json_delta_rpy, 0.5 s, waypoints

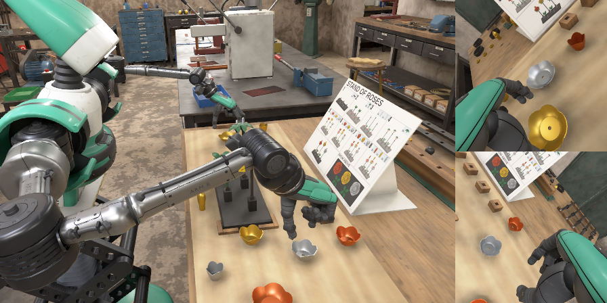R 547 -376 174, 1 1 -100, 89 45 1, 21, tips 15 22 125, 15 72 126, 6 43 74, -10 41 66, -21 39 59. L 496 401 75, 1 0 -100, -98 20 -1, 87, tips 15 4 125, 23 -97 125, 6 -98 125, -10 -40 66, -21 -39 60. Base. Camera 360 -895 598, 9 89 -44, 99 -12 -4

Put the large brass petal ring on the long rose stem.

{"right": {"position": {"x": 4.3, "y": -29.5, "z": -8.2}, "rotation": {"roll": -0.5, "pitch": 0.2, "yaw": -1.1}, "thumb": {"thumb_x": 0.7, "thumb_y": 0.1, "thumb_z": 0.0}, "index": {"index_x": -0.2, "index_y": 1.0, "index_z": -0.1}, "middle": {"middle_x": -0.3, "middle_y": 0.4, "middle_z": 0.1}, "ring": {"ring_x": -0.1, "ring_y": 0.1, "ring_z": -0.3}, "little": {"little_x": 0.4, "little_y": -0.1, "little_z": 0.0}}, "left": {"position": {"x": 0.0, "y": 0.1, "z": -0.1}, "rotation": {"roll": 0.0, "pitch": 0.0, "yaw": -0.2}, "thumb": {"thumb_x": 0.1, "thumb_y": 0.3, "thumb_z": -0.1}, "index": {"index_x": 0.1, "index_y": -0.8, "index_z": 0.4}, "middle": {"middle_x": 0.0, "middle_y": -0.2, "middle_z": 0.0}, "ring": {"ring_x": -0.1, "ring_y": -0.1, "ring_z": 0.3}, "little": {"little_x": 0.0, "little_y": -0.1, "little_z": 0.3}}, "base": {"forward": -0.3, "left": 0.3, "turn_left": 0.0}}
